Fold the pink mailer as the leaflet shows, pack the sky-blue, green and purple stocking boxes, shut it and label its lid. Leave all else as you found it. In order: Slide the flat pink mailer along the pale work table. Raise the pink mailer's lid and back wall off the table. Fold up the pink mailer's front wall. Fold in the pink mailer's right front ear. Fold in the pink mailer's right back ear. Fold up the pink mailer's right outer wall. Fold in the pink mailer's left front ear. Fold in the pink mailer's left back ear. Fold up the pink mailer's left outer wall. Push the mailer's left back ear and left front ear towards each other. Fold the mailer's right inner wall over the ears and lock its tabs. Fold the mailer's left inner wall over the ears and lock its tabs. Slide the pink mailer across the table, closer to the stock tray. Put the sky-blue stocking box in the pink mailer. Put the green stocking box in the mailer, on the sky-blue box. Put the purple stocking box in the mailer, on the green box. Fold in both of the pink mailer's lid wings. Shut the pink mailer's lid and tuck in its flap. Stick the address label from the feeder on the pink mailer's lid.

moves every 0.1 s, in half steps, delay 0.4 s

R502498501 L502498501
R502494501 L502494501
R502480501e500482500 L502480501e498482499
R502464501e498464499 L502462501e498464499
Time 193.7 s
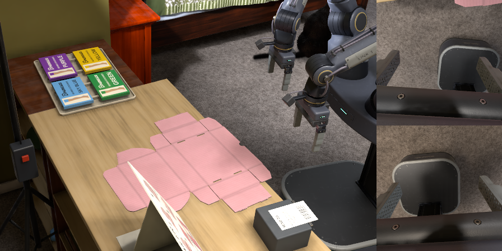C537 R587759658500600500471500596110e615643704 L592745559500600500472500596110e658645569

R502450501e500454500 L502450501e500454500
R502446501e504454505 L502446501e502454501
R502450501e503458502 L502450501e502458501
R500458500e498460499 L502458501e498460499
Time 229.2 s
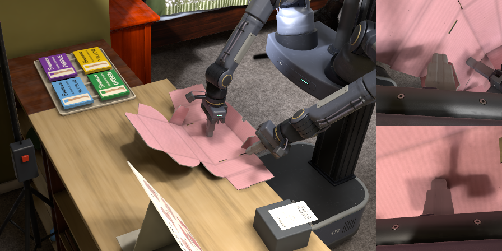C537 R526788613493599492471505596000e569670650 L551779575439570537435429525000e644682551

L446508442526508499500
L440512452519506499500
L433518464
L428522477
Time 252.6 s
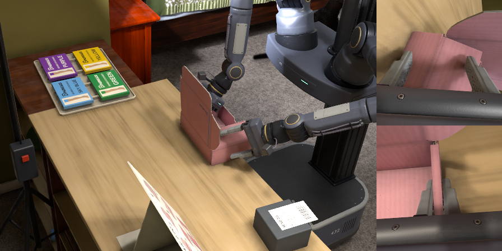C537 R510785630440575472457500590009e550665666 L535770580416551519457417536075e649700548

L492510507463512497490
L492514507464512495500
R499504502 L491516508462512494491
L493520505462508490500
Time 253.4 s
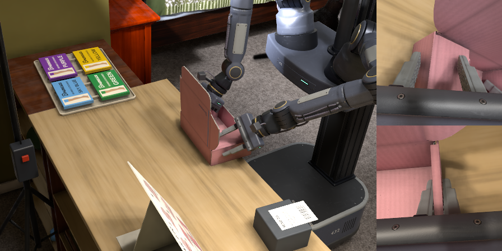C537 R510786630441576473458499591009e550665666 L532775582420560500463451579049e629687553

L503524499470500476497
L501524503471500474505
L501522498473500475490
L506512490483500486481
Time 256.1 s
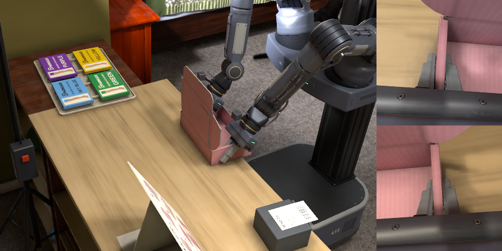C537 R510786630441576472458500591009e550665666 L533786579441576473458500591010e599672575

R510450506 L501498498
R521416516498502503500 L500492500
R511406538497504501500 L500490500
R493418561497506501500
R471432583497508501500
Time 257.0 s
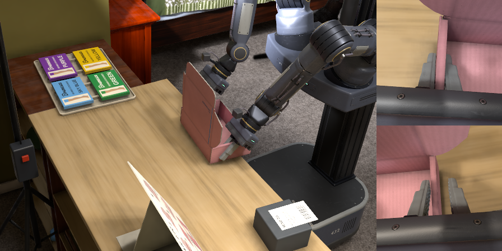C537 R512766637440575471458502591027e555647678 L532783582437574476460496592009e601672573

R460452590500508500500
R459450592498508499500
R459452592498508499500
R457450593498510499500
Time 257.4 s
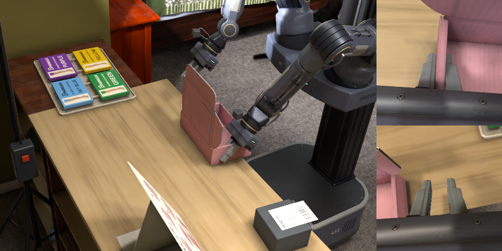C537 R502755658439575476465502594021e555637697 L533784579440574472458500591009e600672574

R462454584498508499500
R478470552
R494488519500502500500
hold
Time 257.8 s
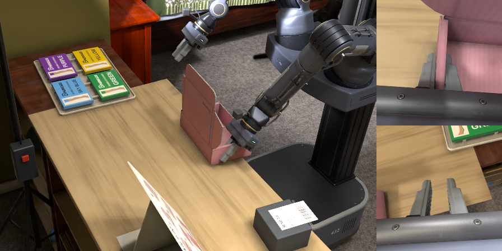C537 R492744679438575479472504596021e559630714 L533784579440574472458500591009e600672574

hold
hold
hold
B503498500
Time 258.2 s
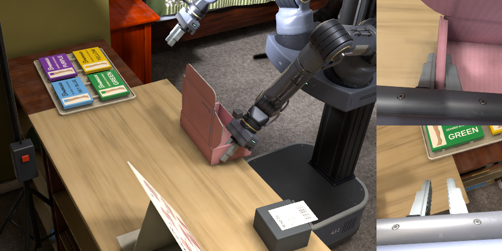C537 R488740686438576479474504596021e561629719 L533784579440574472458500591009e600672574

B511490499
B522480499
B532470498
B539463498
B543460497
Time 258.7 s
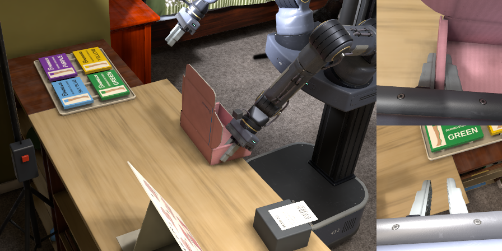C537 R488739686437575480474504596021e559629719 L532784579439574471458500591009e597672574

B543461498
L502498501 B538465498
B532470498
B521480498
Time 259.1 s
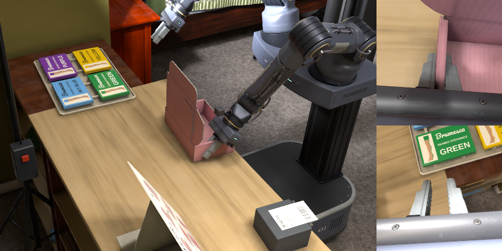C537 R469740691437575480474504597021e538629725 L513784584439575472459500591009e576672580

hold
hold
hold
hold
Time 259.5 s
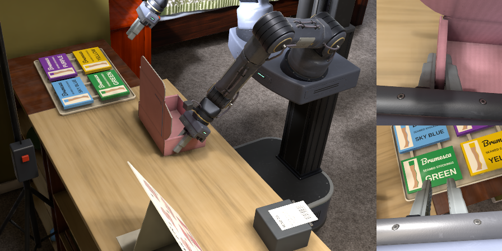C537 R448740698438576480475504597021e521629730 L492784590439575473459500591009e558672585

hold
hold
hold
hold
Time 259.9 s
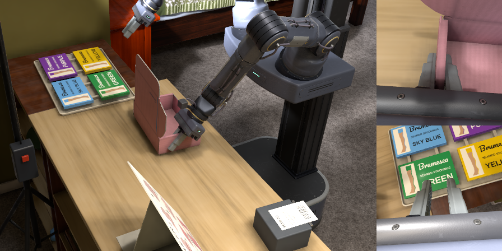C537 R448739698437575480475504597021e521629730 L491784590439574472459500591009e557672584

R495506493492508491500
R490514485483516481500
R487516479479520476500
R487516479477520475503
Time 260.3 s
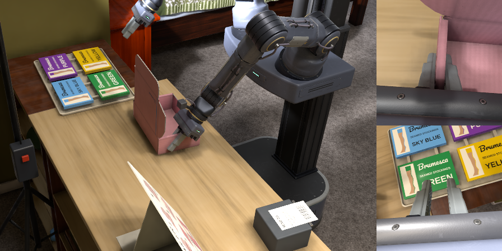C537 R447740698437575480475504597021e520629730 L491784590439574473459500591009e557672585

R487516479475520479500
R486518480476522482500
R487518479477522484500
R487518479476524486500
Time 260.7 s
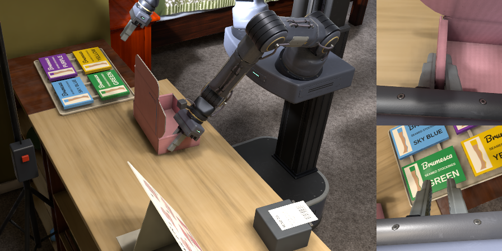C537 R445743695445581478487518598021e517631726 L491784590439575473459500591009e557672585

R487518479474524490500
R485518478472524493500
R485518478471524498500
R485520478472524500500
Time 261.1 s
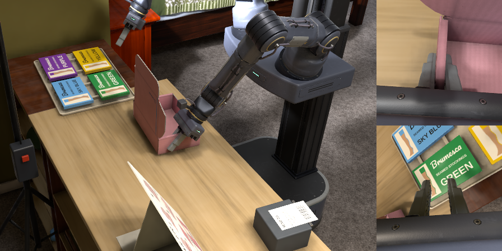C537 R442747690452583472506535593024e511635726 L491784590439575473459500591009e557672585

R485518478471524502503
R484516475470524504500
R483516474472524505500
R482518471472526505505
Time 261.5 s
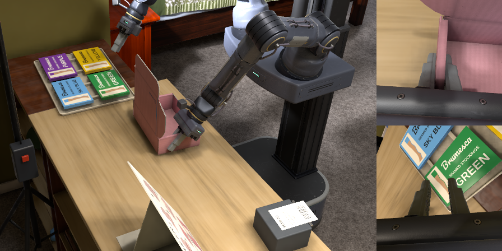C537 R438752685450578464526554580024e502644739 L491784590439575473459500591009e557672585

R479520468472528500500
R478524467474528497500
R477526464481528494500
R477530464486530488500e470544460
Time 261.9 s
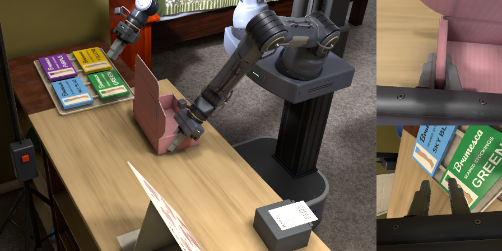C537 R435755680442570459536567564029e493660754 L491784590439575473459500591009e557672585

R477530464491530483500e474528444
R478528469496528482500e482514439
R489516480500518488500
hold
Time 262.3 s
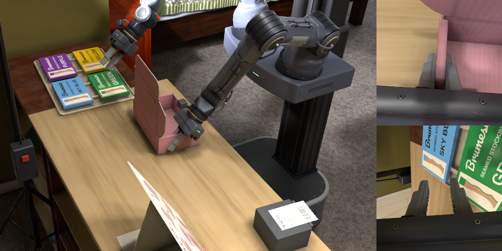C537 R429761673436566461551575543029e486672751 L491784590439575473459500591009e557672585

hold
hold
hold
hold
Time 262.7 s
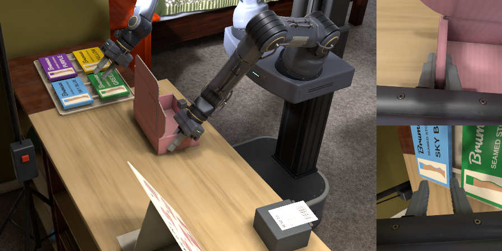C537 R426766667437572470565570532029e483674742 L491784590439575473459500591009e557672585

R475522511502500492506
R448546523506502485500
R437554522507502483500
R446548513504500489497
R459542504503500495500
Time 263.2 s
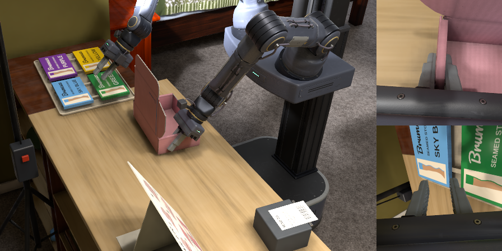C537 R425766667438572470565569532029e483675741 L491784590439575473459500591009e557672585

R471538498
R480528491498500503500
R484520491494500510497
R490510494493500517497
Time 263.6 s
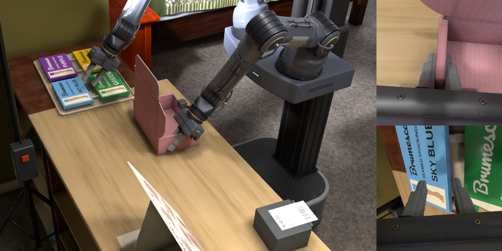C537 R412779671445580474572561534035e481681734 L491784590439575473459500591009e557672585

R496506495490500522500e493552540
R497498498490500522497
R497498501491500516500
R497498498496500507497
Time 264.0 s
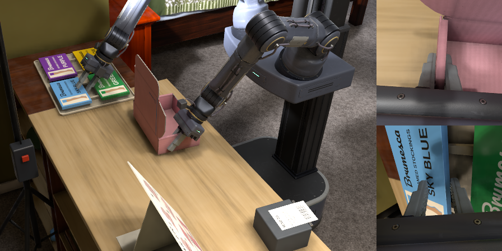C537 R408784669441575471568566533029e479687733 L491784590439575473459500591009e557672585

hold
R501498498500500500497
hold
R502498501500500500497
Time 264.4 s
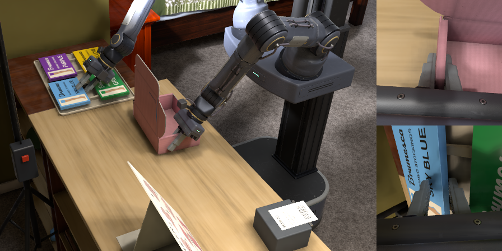C537 R407784669433567467561574529023e479695740 L491784590439575473459500591009e557672585

hold
R503498502502500501497
R503498502502500501497
R502498501500500500497
R502500501500500500497
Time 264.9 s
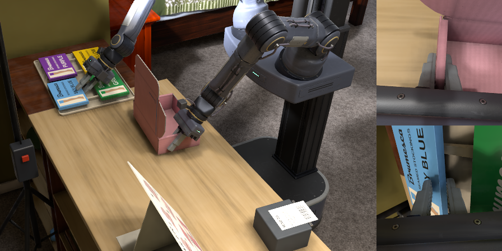C537 R407784669433567468561574529020e479695740 L491784590439574473459500591009e557672585

hold
R502500501500500500497
hold
L502498501500500500517
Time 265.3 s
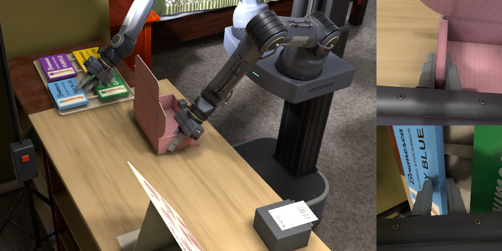C537 R407784669433567468560575529019e479696740 L491784590439575473459500591009e557672585

R502496501
R502492501 L502494501500500500521
R501486498 L506468501500508500500
R501480498501500498497 L514428503500518500518
R501474498501500498497 L522404498498528499500
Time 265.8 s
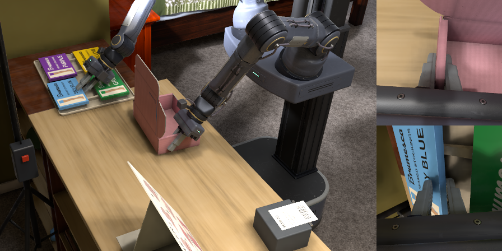C537 R407784669433566468560575529019e479696741 L491784590439575473459500591009e557672585

R498470499500500500497 L522404494498534499500
R495468497500500500497 L518422485499536497500
R491466495500500500497 L512438479501536498500
R490466494500500500497 L510448474501538498500
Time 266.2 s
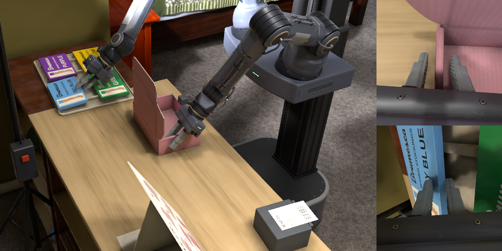C537 R407781669433567468560574529017e479692740 L492775591437575478467500594031e565660585

R488466493500500500497 L511452472499538497503
R485468494500500500497 L511452472498538499500
R483468493500500500497 L513452473500536500500
R485474494500500500497e502488485 L514452471501536498500
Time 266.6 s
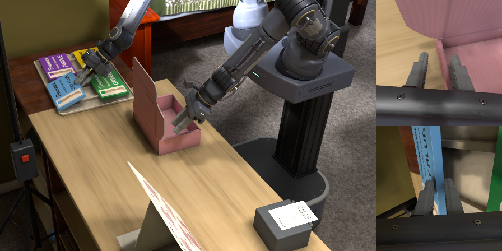C537 R405775668433567468560574529014e480686738 L496760588435576494492501600031e580651583

R490480494 L513452473499538497500
R496488500 L512452475499538497500
R500486500 L514450471499538497500
R511468504 L510456474501538498500
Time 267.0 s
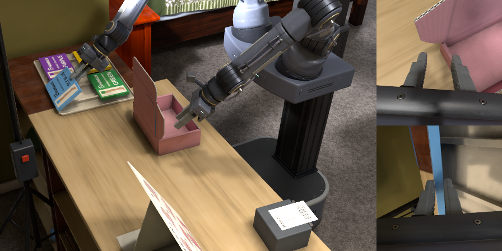C537 R402768666433567468561574529012e481681734 L498750581437577511519502598034e594651578

R528442511 L507462476500538500500e495518488
R555436517501502498500 L498474483500536500500e479524488
R580452520502502497500 L487484490499536497500e464534486
R598470519503502495500 L477494492499536497500
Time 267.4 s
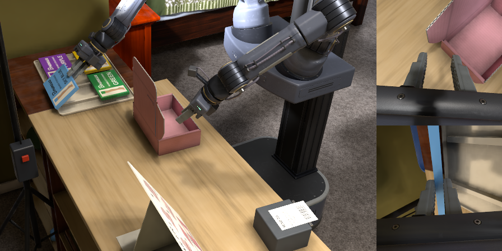C537 R401765666433567468561574529012e481678734 L501740575444578527545502589034e599653575

R605478518502502492500 L474498492499536497500
R610482517502502492500 L474500492499538497500
R612484518504502493500 L476500493498538499500
R614484519504502493500e530458520 L474500492498538499500
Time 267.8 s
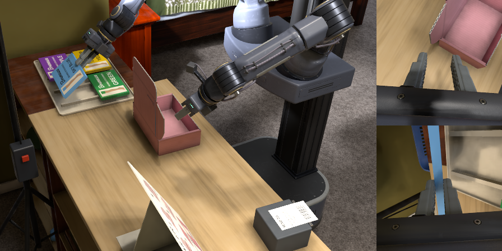C537 R414754669434568469562573529012e487665741 L499735571454579541567501574034e593659572

R611482519502502492500e531460518 L475498491499536497500
R611484519503502490500e532460513 L482500495499526497500
R610484517505502491500e531462506 L494500499500512500500
R611484510504502493500
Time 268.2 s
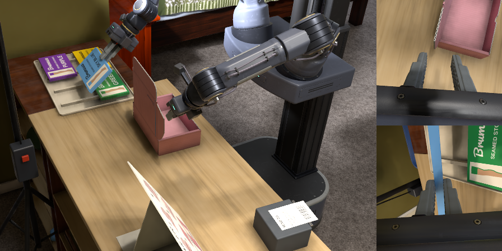C537 R436750673437572471566569530012e494655746 L494735569467579551585501553034e580670571

R608484499502502492500
R590488471
R565496434502500497500
R549500406
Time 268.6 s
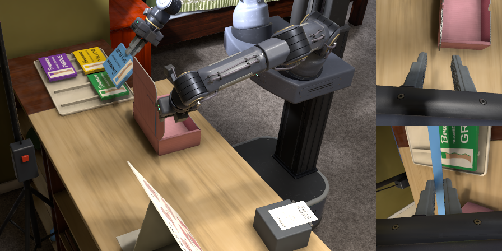C537 R459747677441576474570564531012e501647748 L490736568477580556592499539034e572676572

R542500397e466532407
R540500396e471534405
R539500398e481534404
R539500398
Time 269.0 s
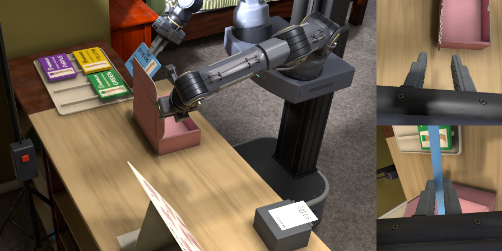C537 R477745665443579476572562531012e499647737 L490736568477580556592500539034e572676572

R538500400
R538498397
R538498400
R531498425e510528434
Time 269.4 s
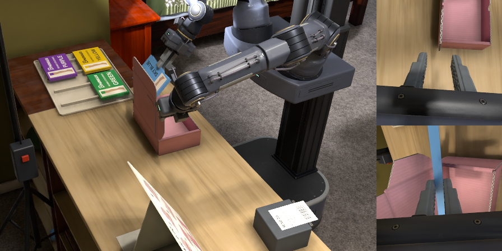C537 R484745646443579476572561531012e495653717 L490736568477580556592500539034e573675572

R515500465
hold
hold
hold
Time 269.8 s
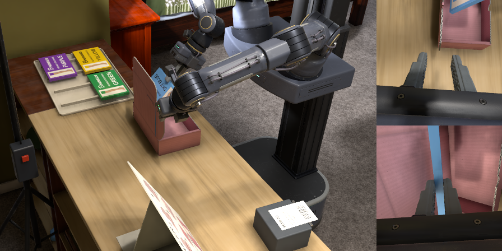C537 R492746625443579476572561531012e498659698 L490736568477580556592500539034e573675572

hold
hold
R500496504
hold
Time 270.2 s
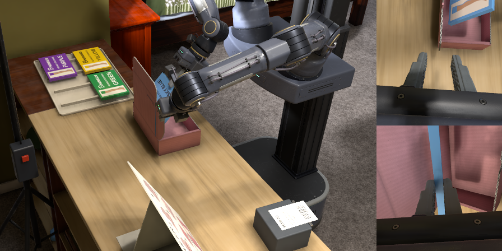C537 R493746622443579476572562531012e498660698 L490736568477580556592500539034e573675572

R500498504
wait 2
R492532498
R483564493500498500500
R481580494500496500500
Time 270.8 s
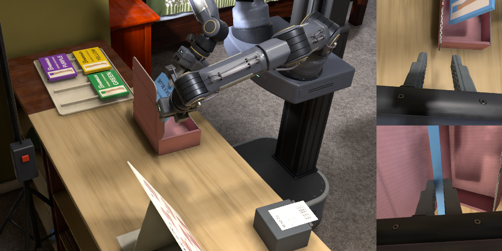C537 R493746623443579476572562531012e498659698 L490736568477580556592500539034e573675572

R482568495
R486562497
R490550497500498500540
R496532500500498500540
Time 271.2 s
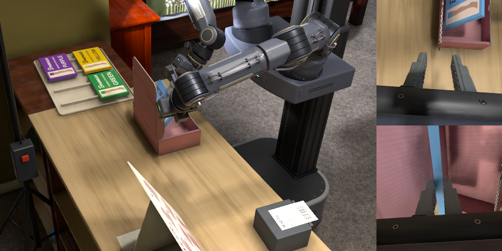C537 R490756621444579475572561532012e496666695 L490736568477580556592500539034e573675572

R501512503499500497540
R501502503500500496540
R497502501501500494540
R496506500505500491532
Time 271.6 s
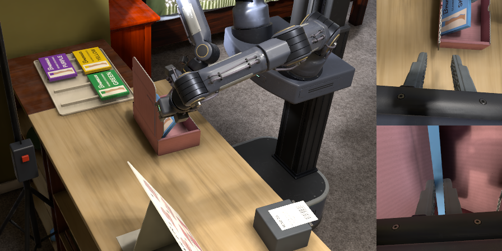C537 R488767620444579475572561533017e494673691 L490736568477580556592500539034e573675572

R496510500506500490500
R496516500507500483500
R497524501507500479500
R503532502508500477500e484534507
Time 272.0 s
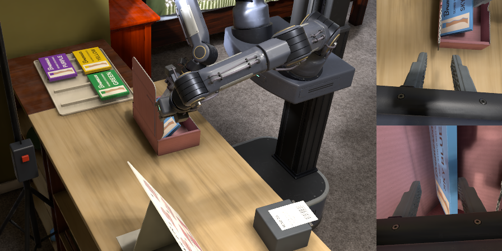C537 R487768620448582476574557534052e493674692 L490736568477580556592500539034e573675572

R509536505510500478500
R509540505511500476500
R507540504509500475500
R502542504508500477500
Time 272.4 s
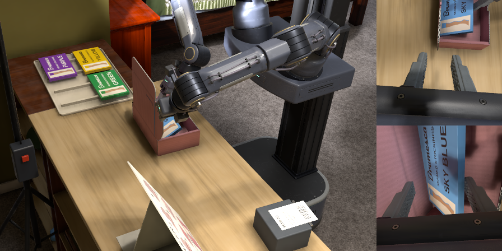C537 R487773620459589481581545537071e491678693 L490736568477580556592500539034e573675572

R502536504509500480500
R508522507
R512506507
R510498506500500500500
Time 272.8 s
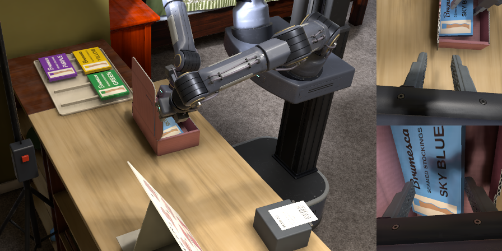C537 R488783620477597489588525540071e489686694 L490736568477580556592500539034e573675572

hold
hold
R509452508500500500497
R514410515499500502500
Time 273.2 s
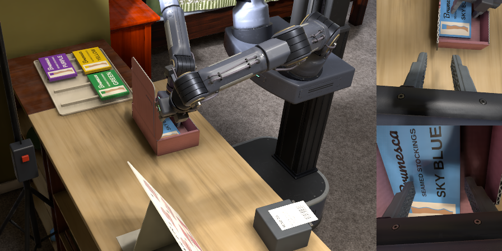C537 R490785621480598491589522540071e488689693 L490736568477580556592500539034e573675572

R501404539496500507500
R479434566493500512500
R455464587493500517497e487452584
R444482595491498520500e487466587
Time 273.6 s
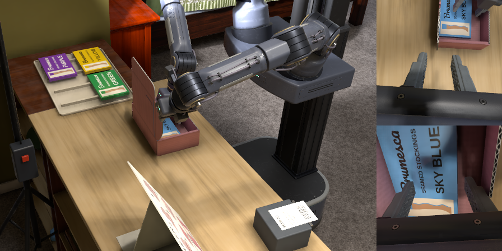C537 R491776622480598491589522540071e489682696 L490736568477580556592500539034e573675572

R438490601491500520497e492468592
R440492602491500520500e500468590
R440492602490500522497e504470590
R440492602491500525500e505478593
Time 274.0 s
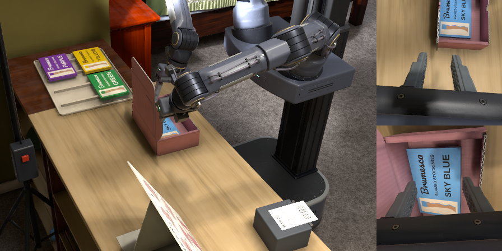C537 R481767641467593484585536539062e486671712 L490736568477580556592500539034e573675572

R440494602491500525497e505492593
R441500604490498526500e506504598
R445504605487498527497e508518603
R451504599487500527500e511530603
